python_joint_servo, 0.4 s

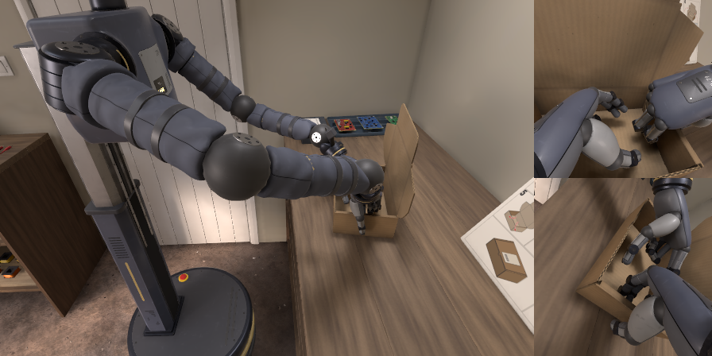R joints 72 32 -100 66 -75 38 123, 615 -151 895, 13 -13 -98, 23 97 -10, 25, tips 12 22 124, 24 60 124, 6 63 120, -11 43 58, -22 40 58. L joints 40 9 -51 64 50 -32 38, 631 -79 920, -6 -69 -72, -99 11 -3, 63, tips 15 -8 124, 24 -86 125, 6 -86 125, -10 -41 66, -21 -39 60. Torso joints 821. Base. Camera 398 -736 1439, -3 83 -55, 100 0 -5
right.servo_j([1.252, 0.562, -1.745, 1.159, -1.304, 0.669, 2.139])
right.gripper.move(0.025)
right.move_thumb(0.012, 0.022, 0.124)
right.move_index(0.024, 0.060, 0.124)
right.move_middle(0.006, 0.063, 0.120)
right.move_ring(-0.011, 0.043, 0.058)
right.move_little(-0.022, 0.040, 0.058)
left.servo_j([0.700, 0.154, -0.888, 1.114, 0.880, -0.566, 0.671])
left.gripper.move(0.063)
left.move_thumb(0.015, -0.008, 0.124)
left.move_index(0.024, -0.086, 0.125)
left.move_middle(0.006, -0.086, 0.125)
left.move_ring(-0.010, -0.041, 0.066)
left.move_little(-0.021, -0.039, 0.060)
torso.move(0.821)
base.move(0.000, 0.000, 0.000)

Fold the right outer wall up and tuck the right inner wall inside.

right.servo_j([1.238, 0.554, -1.735, 1.130, -1.285, 0.680, 2.110])
right.gripper.move(0.039)
right.move_thumb(0.009, 0.017, 0.124)
right.move_index(0.028, 0.070, 0.124)
right.move_middle(0.006, 0.072, 0.122)
right.move_ring(-0.014, 0.043, 0.064)
right.move_little(-0.022, 0.041, 0.065)
left.servo_j([0.705, 0.149, -0.890, 1.101, 0.888, -0.564, 0.663])
left.move_thumb(0.016, -0.008, 0.124)
left.move_index(0.024, -0.086, 0.126)
left.move_middle(0.006, -0.085, 0.126)
